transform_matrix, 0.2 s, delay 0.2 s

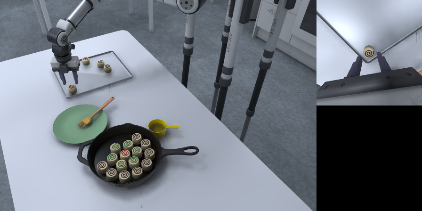R 771 -157 814, 0 0 -100, -90 45 0, 44. Base. Camera 921 905 1590, -37 -63 -68, -87 50 0
matrix: -0.445 -0.895 -0.002 0.771 -0.895 0.445 0.003 -0.157 -0.001 0.003 -1.000 0.814; gripper: 0.044
base: 0.000 0.000 0.000

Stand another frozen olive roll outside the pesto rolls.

matrix: -0.445 -0.896 0.003 0.772 -0.895 0.445 0.010 -0.157 -0.010 0.002 -1.000 0.792
